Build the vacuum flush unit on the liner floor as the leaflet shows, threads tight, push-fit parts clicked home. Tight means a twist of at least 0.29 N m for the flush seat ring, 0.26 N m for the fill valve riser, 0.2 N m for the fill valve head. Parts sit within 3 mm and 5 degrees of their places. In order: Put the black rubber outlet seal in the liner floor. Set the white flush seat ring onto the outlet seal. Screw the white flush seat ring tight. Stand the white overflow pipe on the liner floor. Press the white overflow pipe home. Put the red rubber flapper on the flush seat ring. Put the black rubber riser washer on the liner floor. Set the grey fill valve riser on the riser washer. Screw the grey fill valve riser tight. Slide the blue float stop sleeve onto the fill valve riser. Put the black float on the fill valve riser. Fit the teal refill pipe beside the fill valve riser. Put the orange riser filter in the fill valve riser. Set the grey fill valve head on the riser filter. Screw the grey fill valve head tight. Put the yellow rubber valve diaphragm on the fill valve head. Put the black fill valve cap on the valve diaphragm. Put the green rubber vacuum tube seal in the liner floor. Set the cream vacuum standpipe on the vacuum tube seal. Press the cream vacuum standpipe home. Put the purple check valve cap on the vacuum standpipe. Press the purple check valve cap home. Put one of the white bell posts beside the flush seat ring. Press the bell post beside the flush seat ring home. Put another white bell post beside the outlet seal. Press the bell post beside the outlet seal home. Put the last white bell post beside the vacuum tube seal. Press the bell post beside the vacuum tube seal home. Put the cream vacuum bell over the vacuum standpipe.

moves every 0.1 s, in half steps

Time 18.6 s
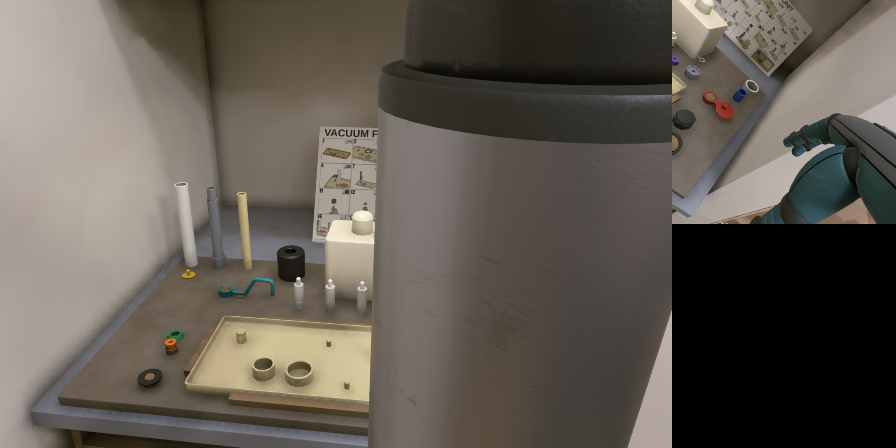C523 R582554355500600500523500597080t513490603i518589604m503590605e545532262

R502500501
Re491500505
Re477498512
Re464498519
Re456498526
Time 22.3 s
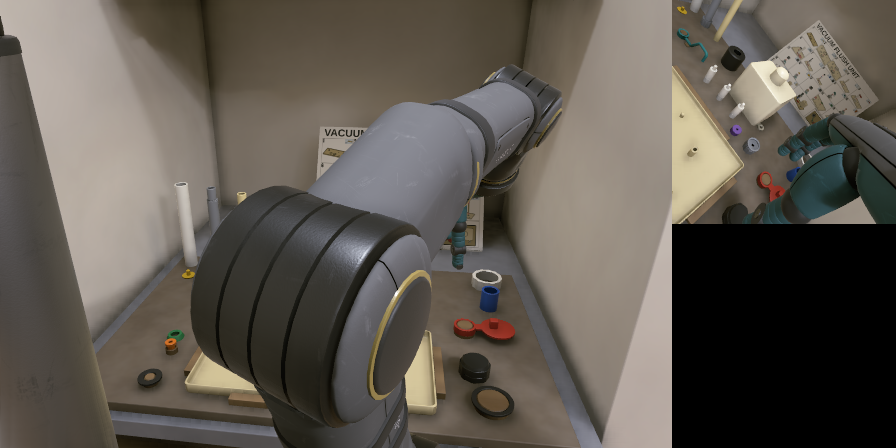C523 R538571387500600500490500600060t513506607i518576607m503581606e500529297

R571670489500428500500t500494498i500503499m500498500
R568672483500426500500t500507500i500495500m500495499
R565672484500428497500t501528498i499482500m500489499
R561666483500432497500t500502500i500499500m500499500
R553644486501442496500t500489499i500507499m500503500
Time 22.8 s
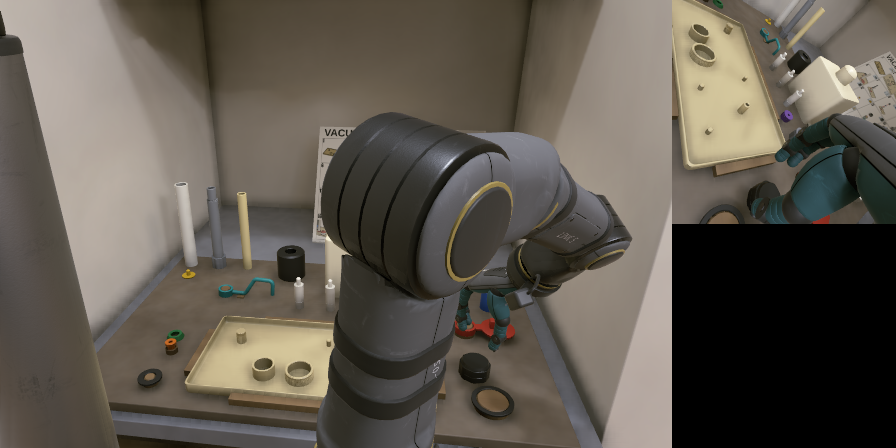C523 R550603385499600499447500585041t513516605i517568606m504573605e513525318

R542618490501454498500
R526578493501470498500t500491499
hold
hold
hold
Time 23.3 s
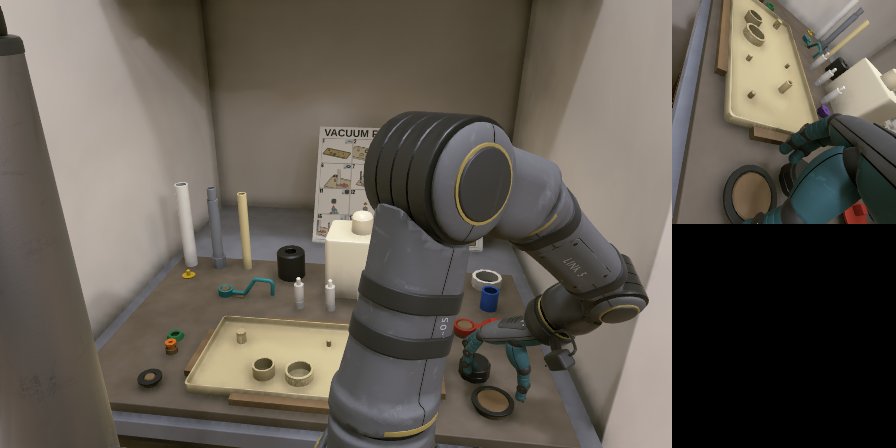C523 R555618384500600500431500572065t513500604i518578605m503578605e519528335

hold
hold
R503518503
R503536503
R503550503
R502552501
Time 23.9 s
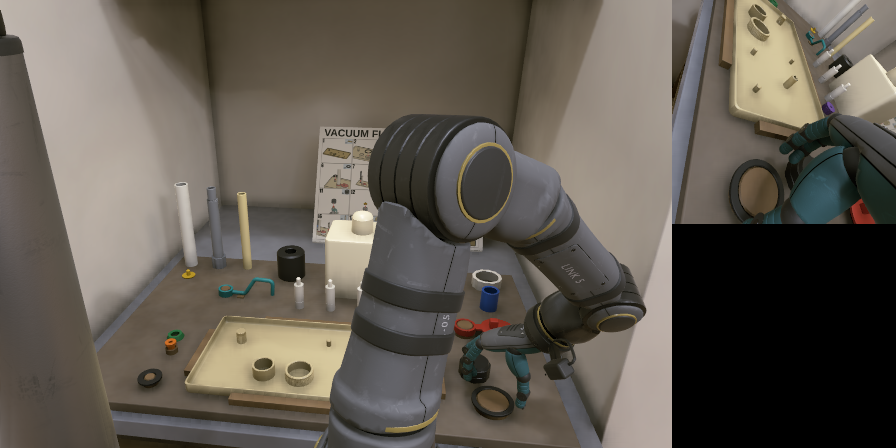C523 R556622384500600500431500572065t513500604i518578605m503578605e520529338

R502540501
hold
hold
Rt500503500i500497500m500497500
Rt500505500i500495500m500495500
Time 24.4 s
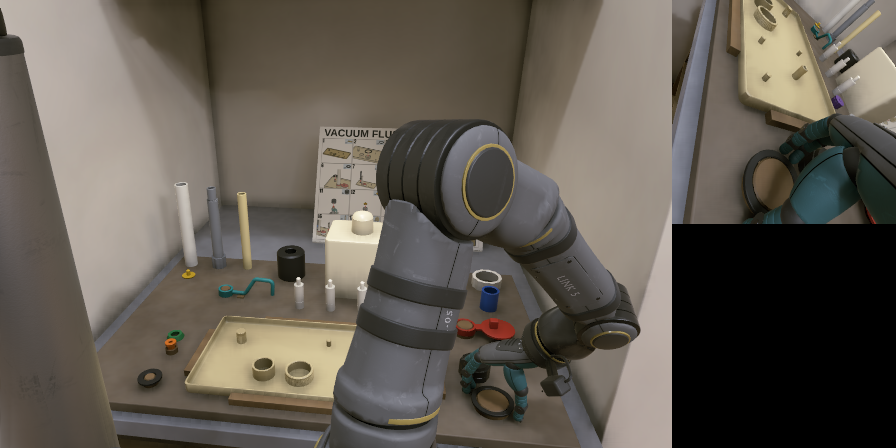C523 R556627384500600500431500572064t513501604i518578605m503578605e522530341

Rt500505500i500495500m500495500
Rt500505500i500495500m500495500
Rt500502500i500499500m500499500
hold
R500498500
R500494500
R500488500
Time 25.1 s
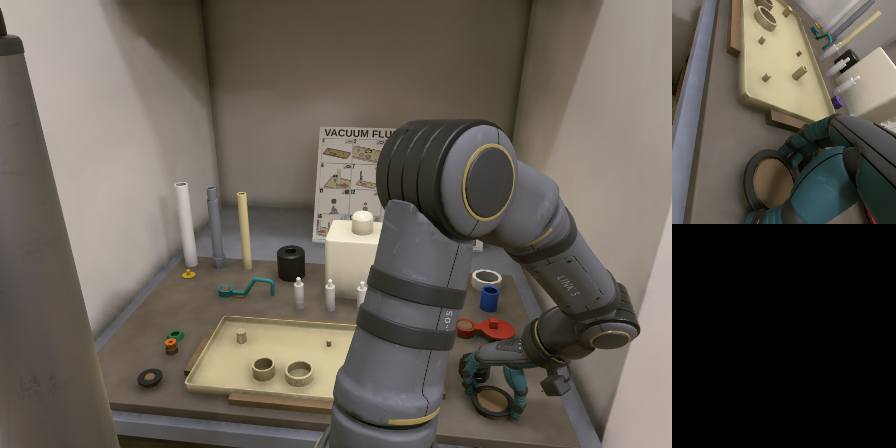C523 R556627384500600500431500572056t513505604i518573605m503573605e522530341

R500478500
R500468503
R502472501i500499500
Rt500502500
R500492500m500499500
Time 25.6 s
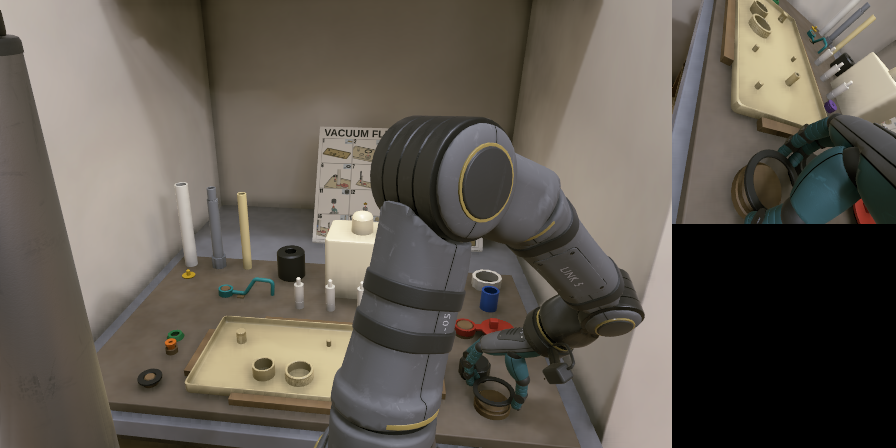C523 R556622384500600500431500572055t513506604i518573605m503573605e521529338

Ri500499500
Ri500498500
Rm500499500
R496498502500498500500
R479488506500486500500t500502500m500499500
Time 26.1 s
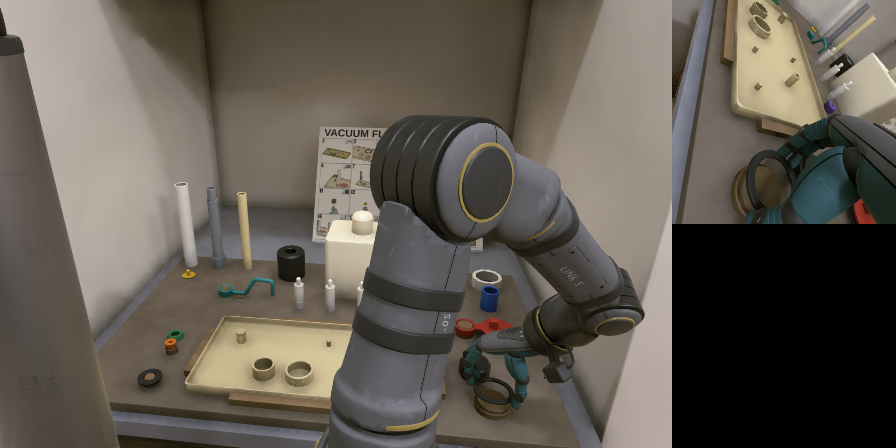C523 R555622384500600500430500572053t513506604i517572605m503572605e521529338

R453476513500470500500
R413458521500452500500i500499500
R378446529500436500500m500499500
R351442533500424500500
R334446535500416500500i500499500
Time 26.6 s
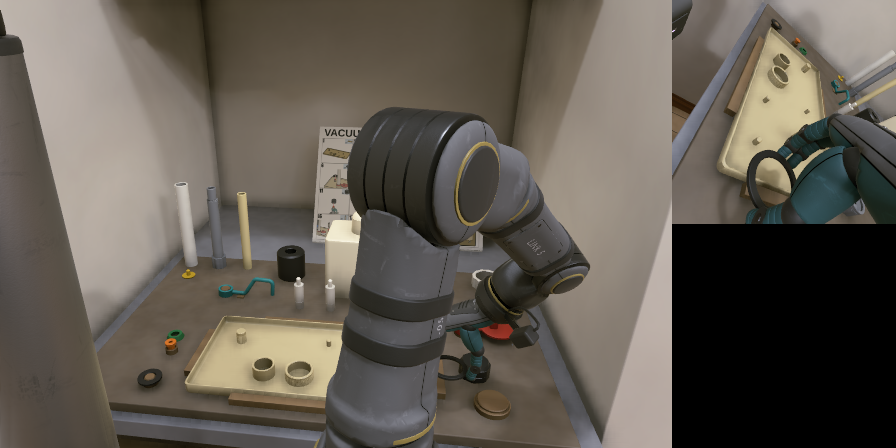C523 R537614388500600500410500544051t513507604i517571605m504571605e516527332

R326456535500408500500m500499500
R321468535499402502500
R323486533499396502500i500499500
R327506531500394503500t500501500
R338530530500394503500
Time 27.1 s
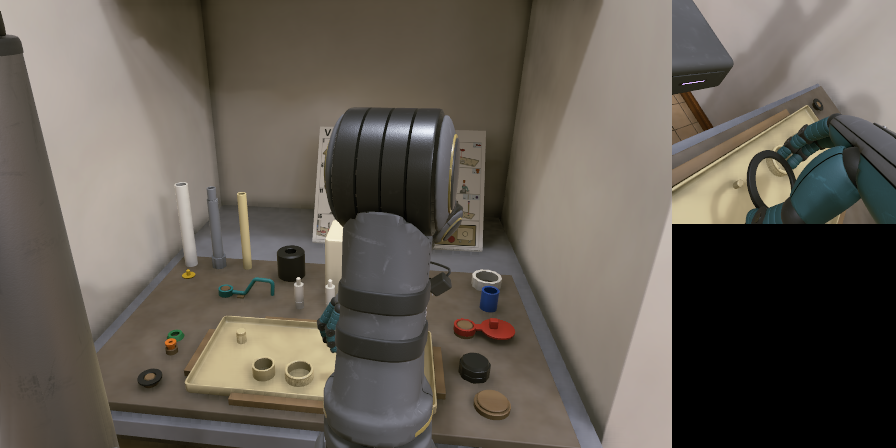C523 R504610395501600500402501481050t513507604i517571605m504571605e511527335

R356550527500398503500t499500500i500501500m500501500
R393564520500414503500t500499500
R426568514500434503500
R461552507502460501500m500501500
R482532503
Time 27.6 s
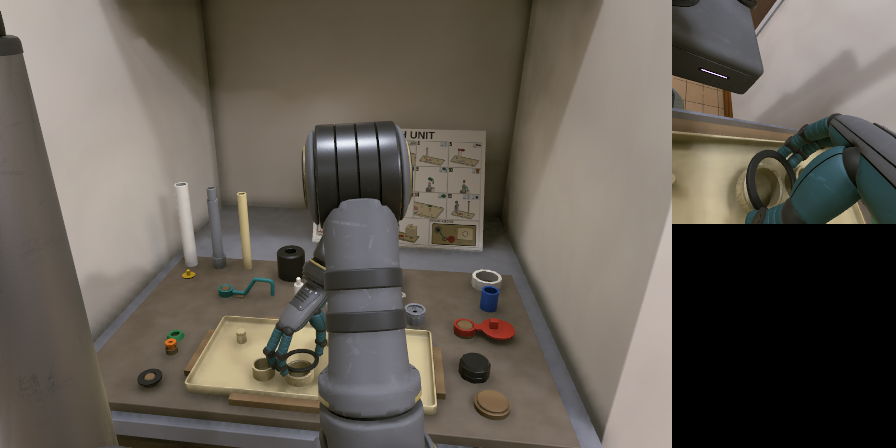C523 R486621398500600500422500438053t513506604i517572605m504572605e505533350

hold
hold
hold
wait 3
R504498501
hold
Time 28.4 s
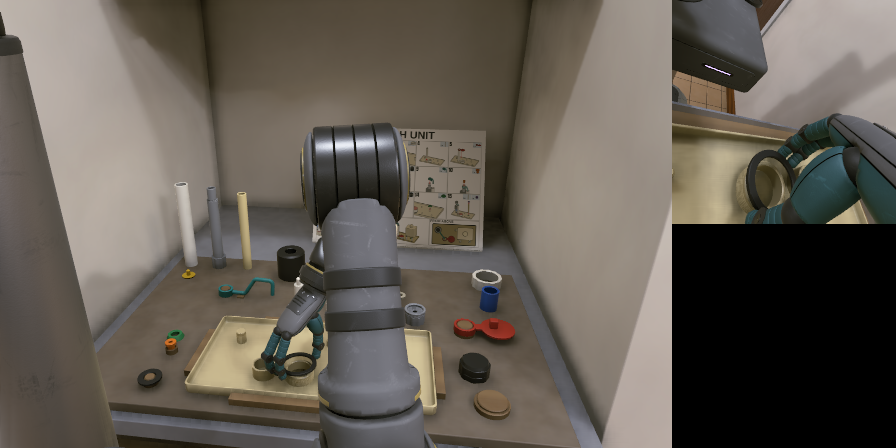C523 R486622398500600500423500436053t513506604i517572605m503572605e505533351

hold
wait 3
R503500500
R503504500
R503508500
R503512500
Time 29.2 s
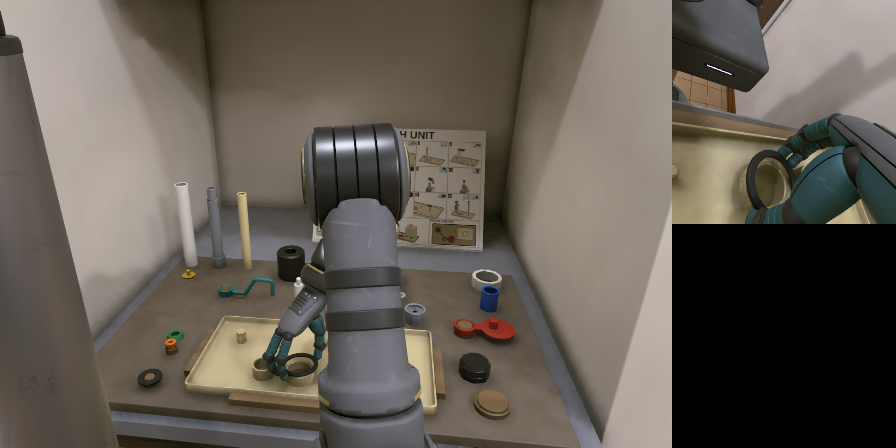C523 R486622398500600500423500436053t513506604i517572605m503572605e505533351

R503512500
R503512500
hold
hold
hold
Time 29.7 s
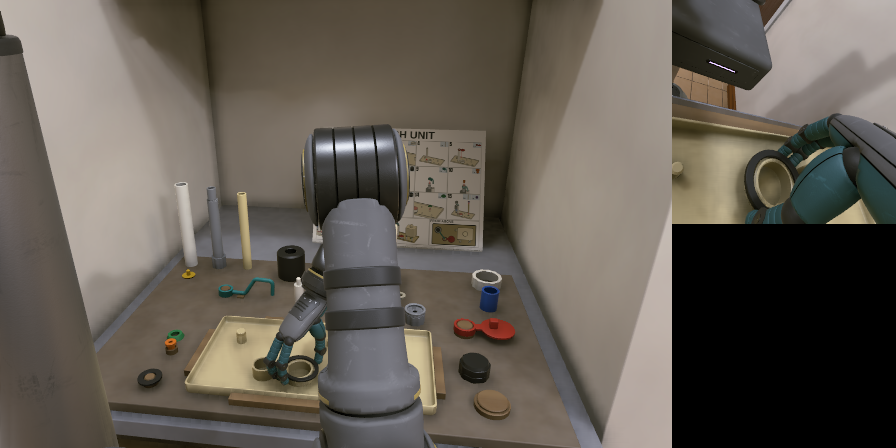C523 R487624398500600500423500436053t513506604i517572605m503572605e505534352

hold
hold
R500500500
R497500500
R497504500
R500506500t500502500
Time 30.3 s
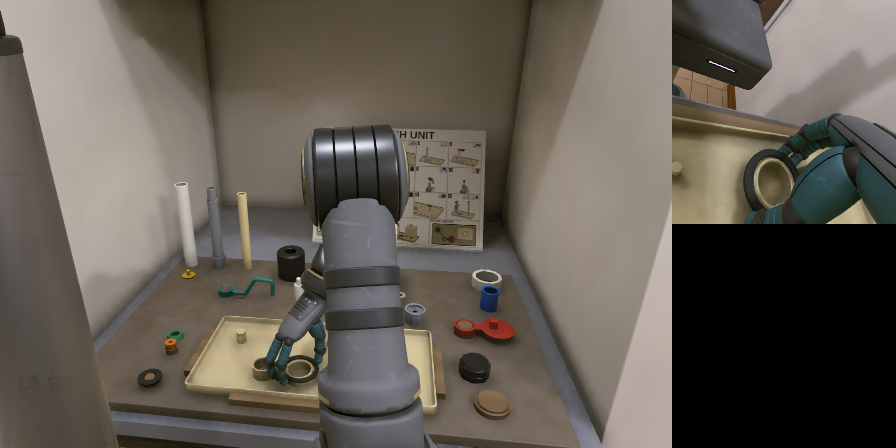C523 R486625398500600501423500436054t513505604i518573605m503573605e505534352

R500510500
R503510500i501499500
hold
Rt500503500
Rm500499500
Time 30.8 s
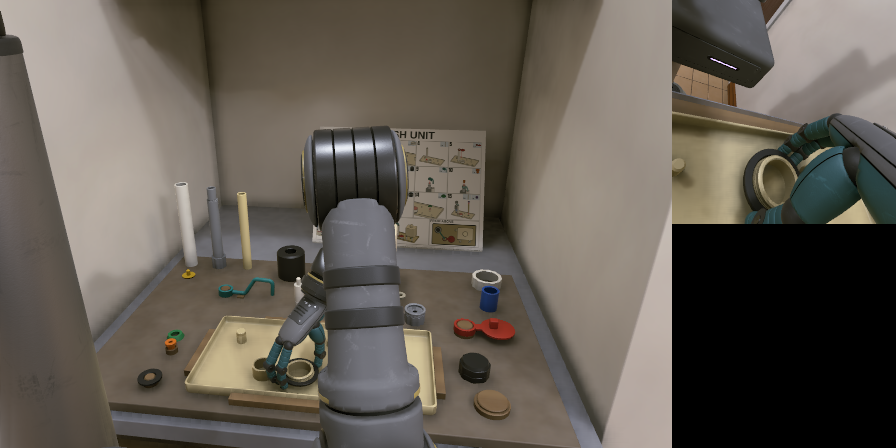C523 R486626398500600500423500436055t513505604i518573605m503573605e505534353

R500500500i500498500
Rt500503501
Ri499498501
Rt500504501
Rt500502500i499498500
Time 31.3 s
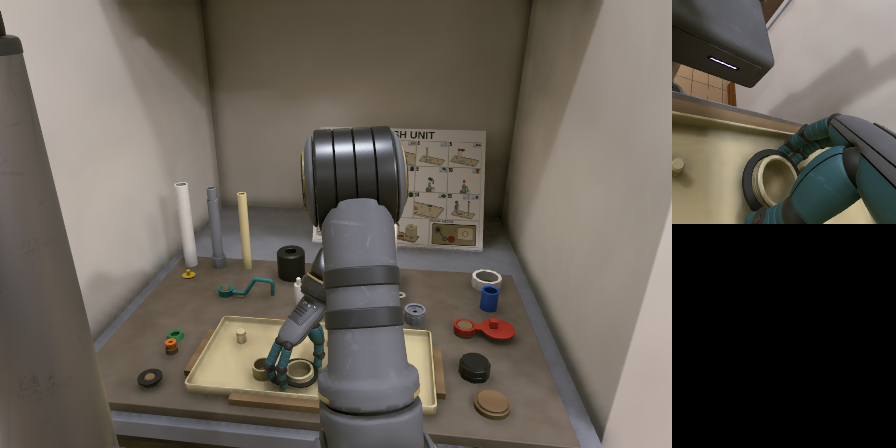C523 R486626398500600500423500436054t512506605i518573606m503572605e504534353

Rt500501500i500499500
Rt500500499i501500500
Rt500499500i501501500m500501500
Rt500498500i500502500m500502500
Rt500498500i500503500m500503500
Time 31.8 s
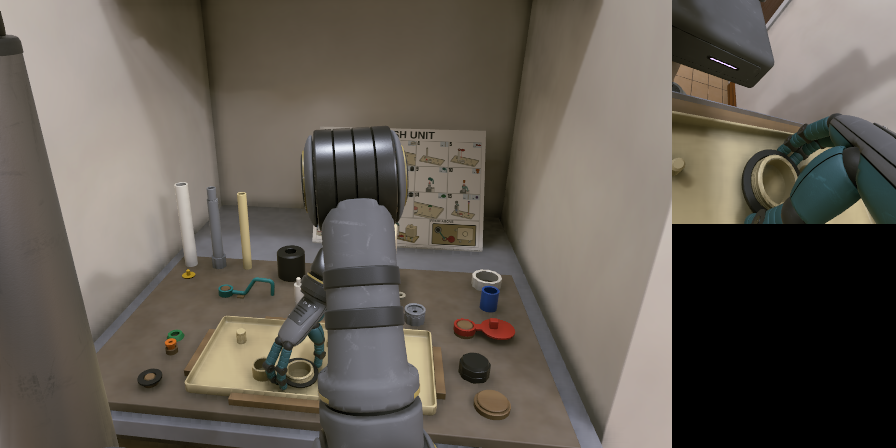C523 R486626398500600500423500436057t512504605i518574606m503573605e504534353

Rt500498500i500503500m500503500
R502482501
R502450501
R511434506499508502500t500497500i500503500m500504500
R524440518499522502500m500504500
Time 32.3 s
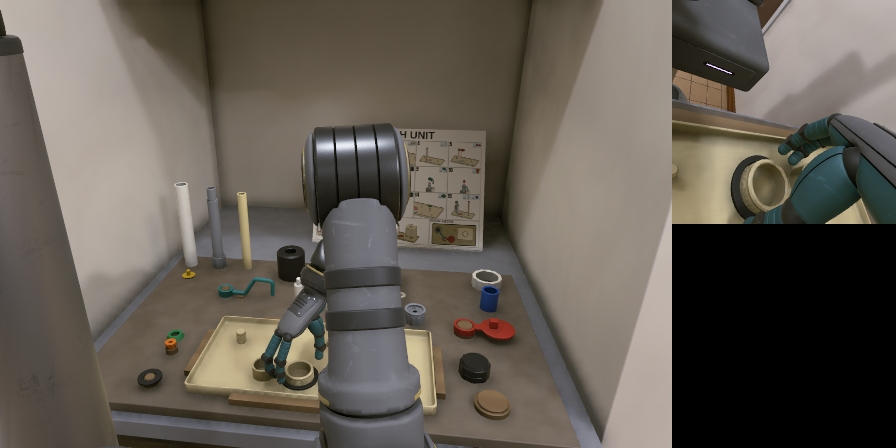C523 R486621398500600501423500437063t512501605i518577606m503577605e505533351

R550456536499546502500
R581464559500568500500t501499500
R610464577500588500500
R631462590500602500500t500499500
R641462593500610500500
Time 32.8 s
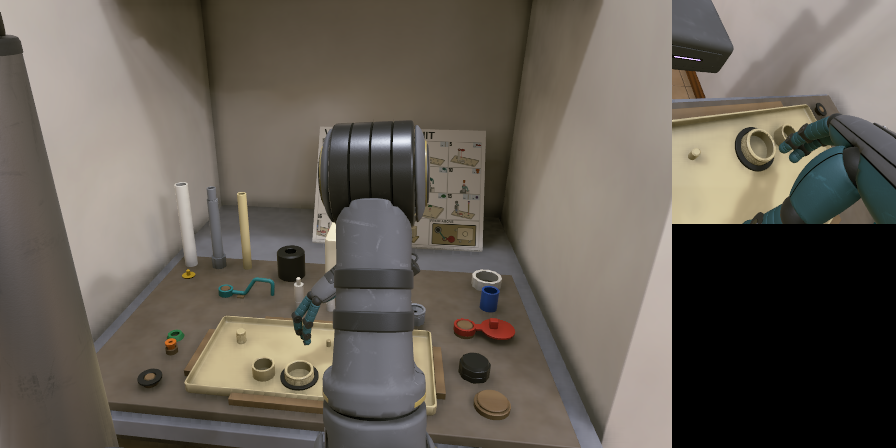C523 R501613408500600500404500473068t513499605i518579606m503580605e510533350

R647462595500614500500
R647466595500616500500
R647470598500616500500
R648478601500616500500
R649486605500616500500
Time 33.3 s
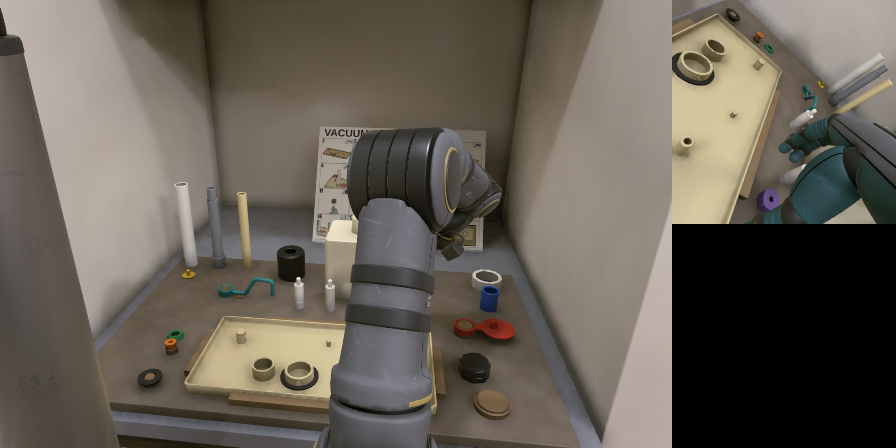C523 R528607427500600499411500546068t512498605i518579606m503580605e516535353

R650496610500616500500e522538549
R649504615501614498500e520550561
R647512621501610498500
R645522627501608498500
R639530627501604498500
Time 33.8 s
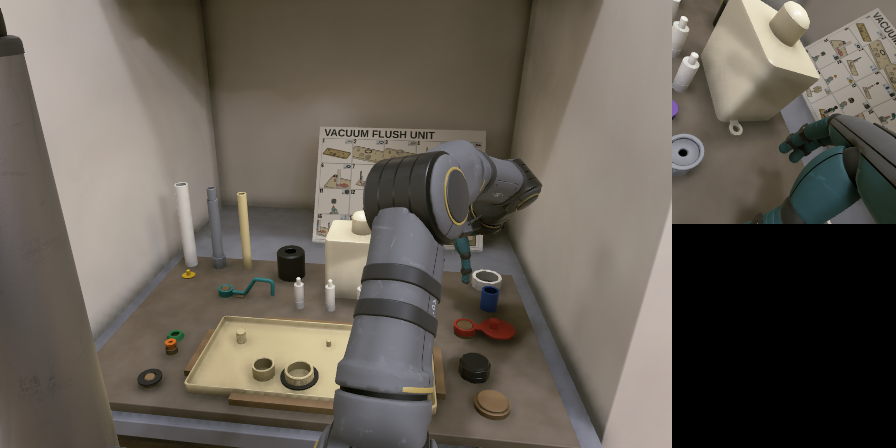C523 R555608448499600499464501593068t512498605i518579606m503580605e521545365

R633540628503600497500i499501500
R610544611503590497500
R583546589503576497500
R549538561503558497500
R525524536
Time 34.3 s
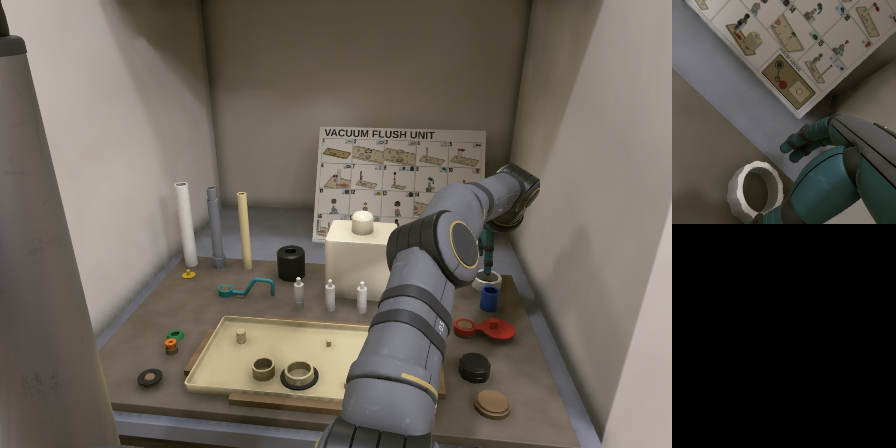C523 R576615467499600499520501598069t512498605i517580606m503580605e529567377

R509512518
hold
hold
hold
hold
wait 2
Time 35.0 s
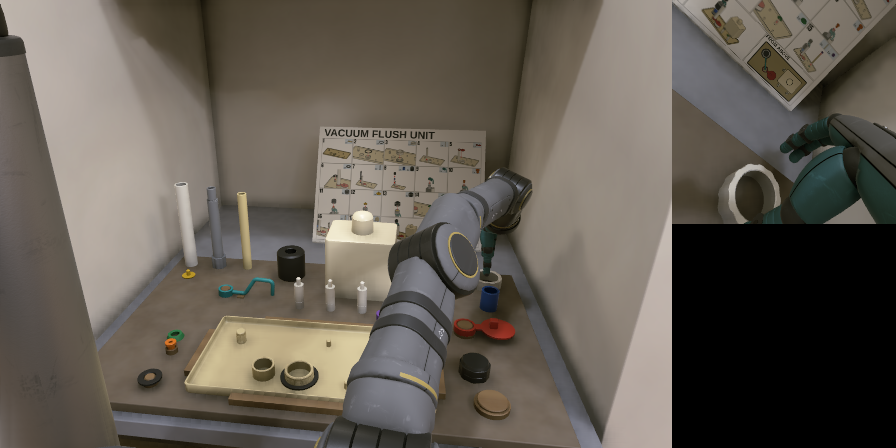C523 R577617469500600500528500596069t512498605i517580606m503580605e529570378

R498500499
hold
hold
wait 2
R503514497
R505530497
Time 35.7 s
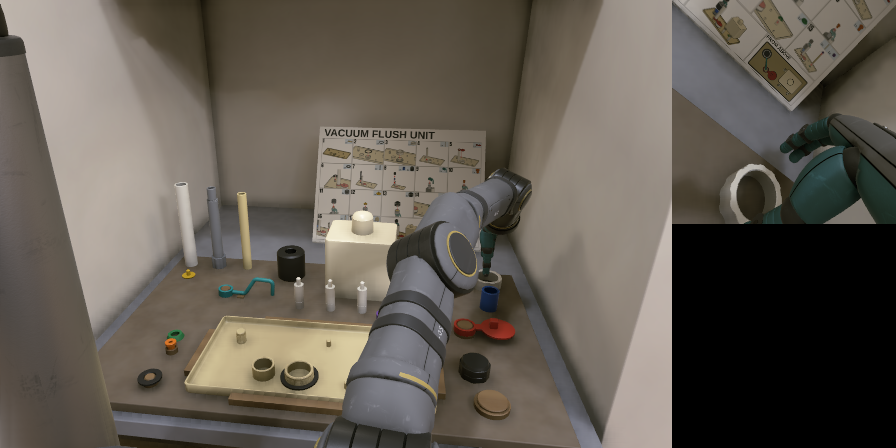C523 R577617469500600500528500596069t512498605i517580606m503580605e529570378

R505546497502502501500
R504550498t500502500i500499500m500497500
R501540498t500508500i500493500m500491500
R500524500500500500500t500511500i500490500m500488500
Rt500511499i500490499m500489500
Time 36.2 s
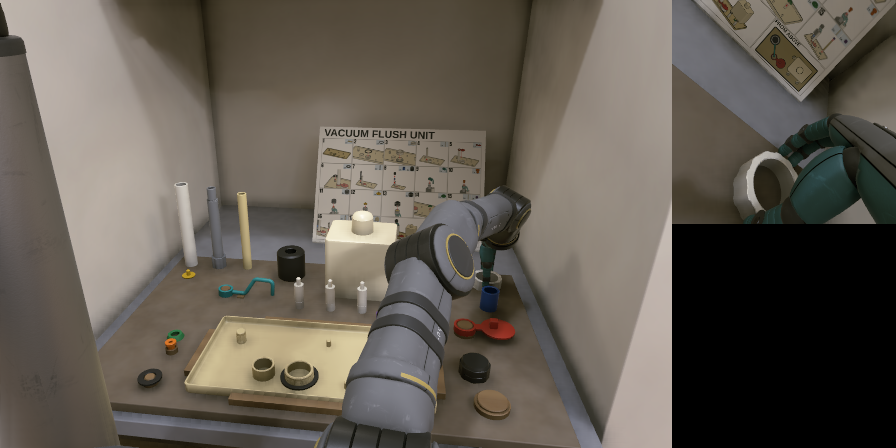C523 R577625469499600500528500596056t513504605i517574606m503572605e528571379

Rt500498500i500491500m500501500
R501502498t500504500i500502500m500499500
Rt500511500i500501500m500498499
Rt501517499i500497500m500495499
R500498500t501513500i500494500
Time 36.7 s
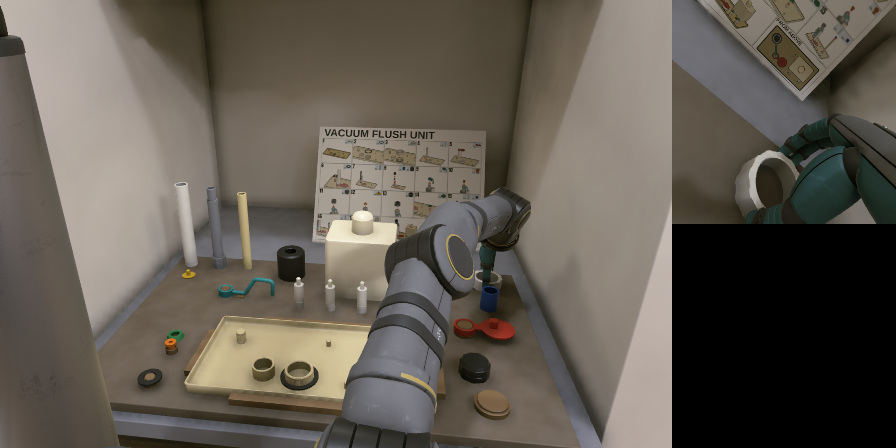C523 R577625469500600500528500596053t513507604i518572606m503573605e529571379

R500486500t500513499i500491499m500491499
R498468499t500513499
R485436490t500514499i500492500
R468406479m501492499
R440380463e429400470
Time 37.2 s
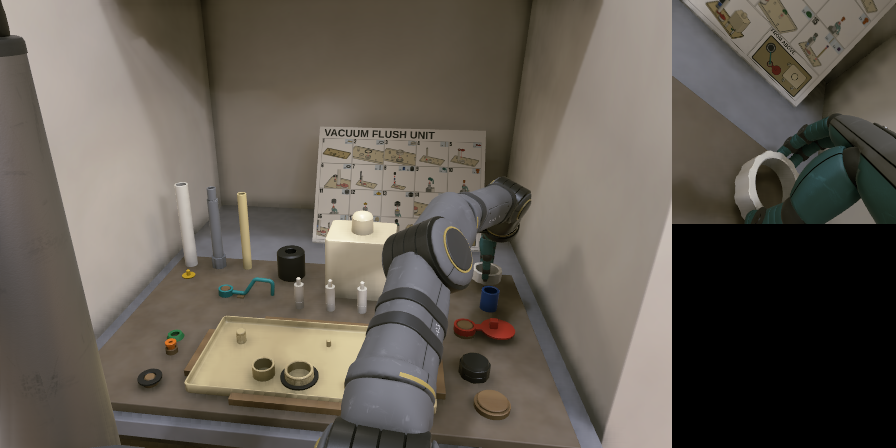C523 R576618468500600500528500596052t513506605i518571606m503572605e527567378

R420364450e412386456
R414370445
R423388449
R447426464
hold
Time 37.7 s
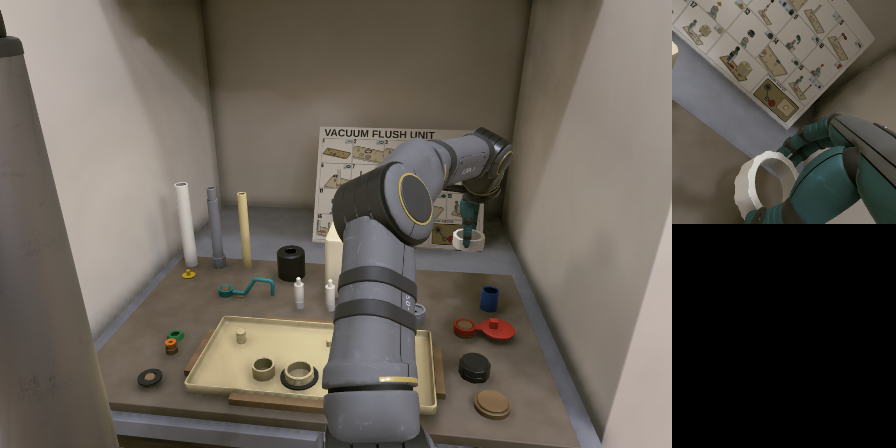C523 R563597460500600501528499596052t513506605i518571606m504572605e512548369

R488484490
hold
hold
hold
hold
R500508500e500510500
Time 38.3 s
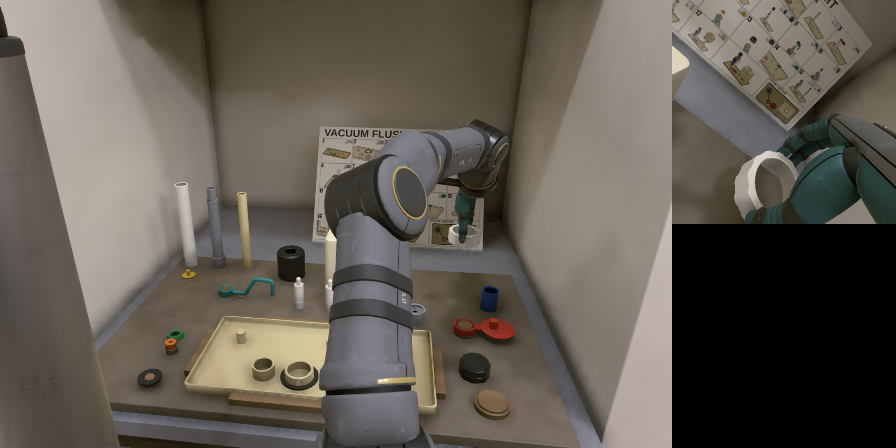C523 R560594458500600500528500596052t513506605i518571606m504572605e511547368

R500526500e500526500
R500546500e499544502
R500562500e499556502
R502570501e499562502
R502568501e500562500
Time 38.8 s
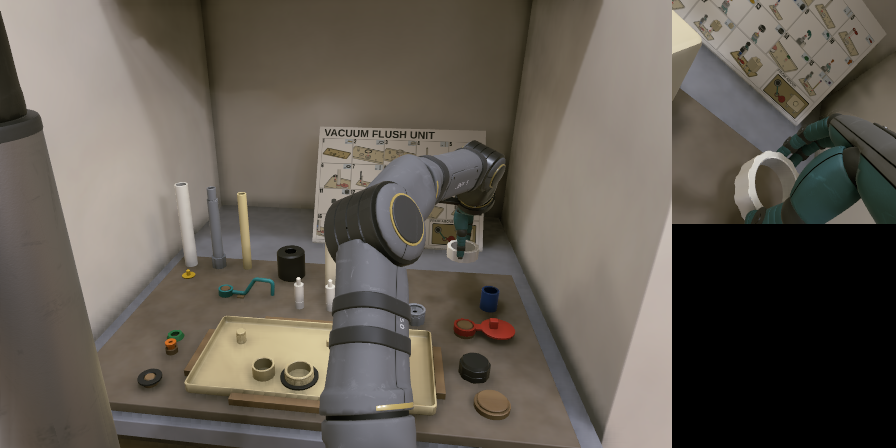C523 R560604458500600500528500596052t513506605i518571606m504572605e511554368

R500560500e500560500
R501542498e501554498
hold
hold
hold
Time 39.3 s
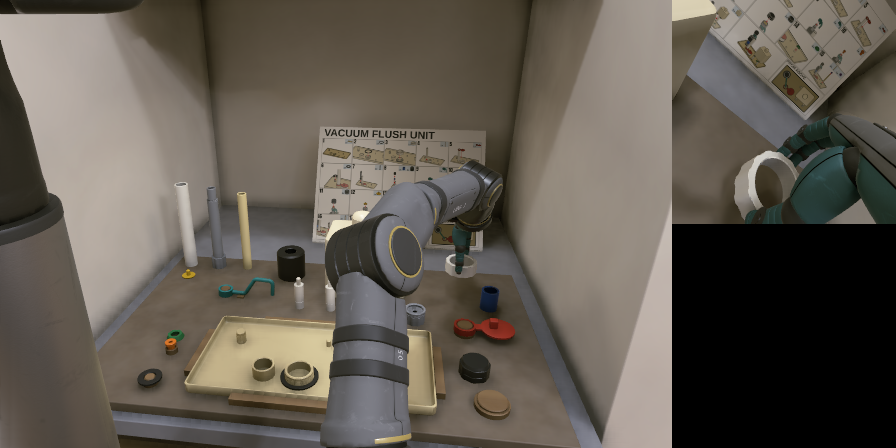C523 R560610458500600500528500596052t513506605i518571606m504572605e511563368

hold
hold
R483486473
R463472444
R433458409
R411456385500498500500
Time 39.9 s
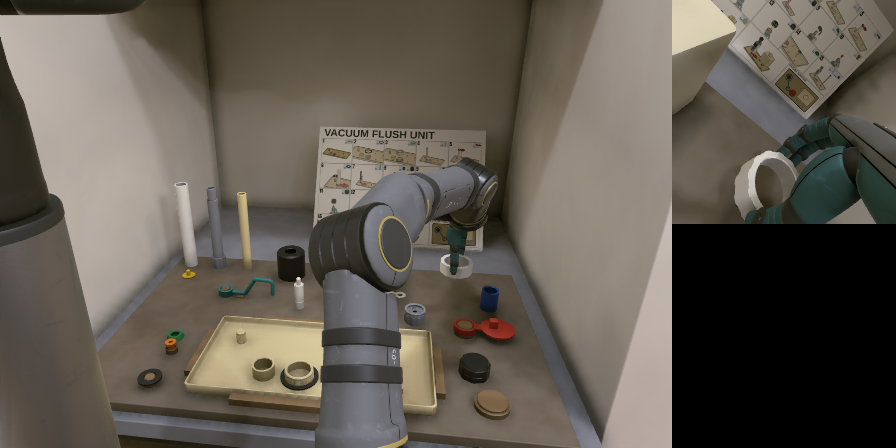C523 R554606450500600501528499596052t513506605i518571606m504572605e507557362

R389464377500490500500
R376476377499476502500
R372490387497450500500
R375502400496424502500
R382508413496404502500
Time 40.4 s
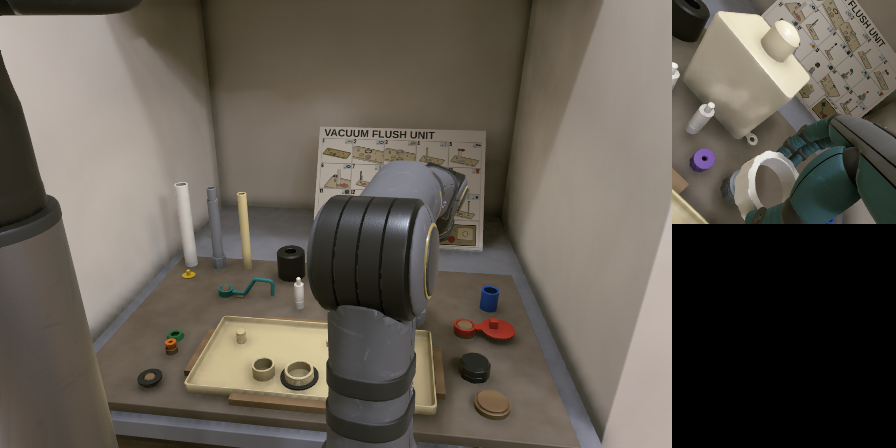C523 R532602429500600501504499600052t513506605i518571606m504572605e508543332

R390508425497392500500e570494428
R398508432499388502500
R407508439499386502500
R414510445499386502500
R418512448500386503500
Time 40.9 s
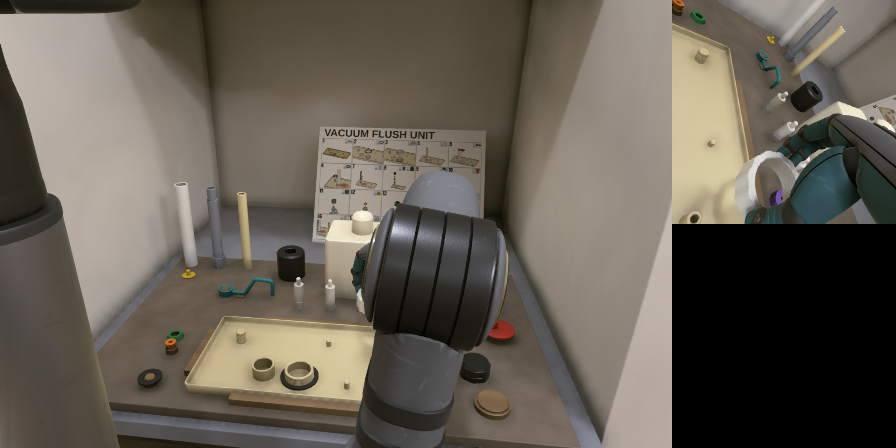C523 R514605417501600499438501578052t513506605i518571606m504572605e517542323

R423512449500386503500
R427510453502386501500
R430510456502386501500
R433512458502386501500
R436518458500386503500
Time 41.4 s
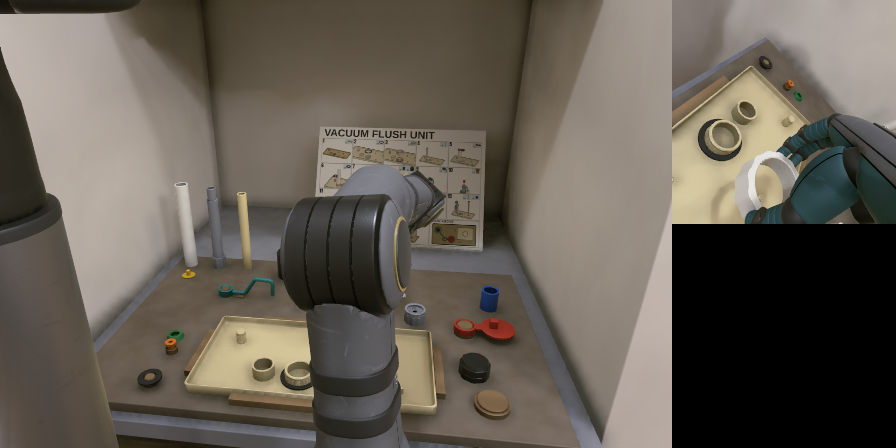C523 R500607408501600500401501516052t513506605i518571606m504572605e503543333

R441520459497386503500
R444524461497388503500e448526553
R448526462499388502500e451526547
R453532466499388502500
R460536470499392502500
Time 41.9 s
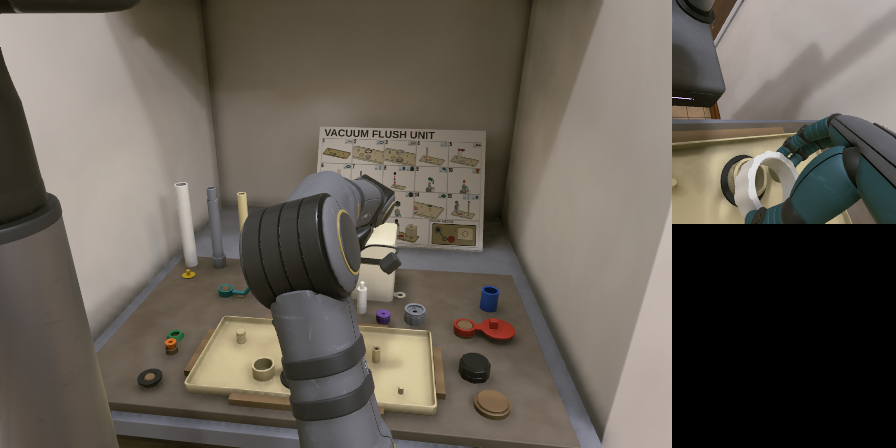C523 R490612400500600500416501446052t513506605i518571606m504572605e493547342

R471538476499404502500
R481536485499422502500e485516524
R490526490499448502500
hold
R500506497500488500500
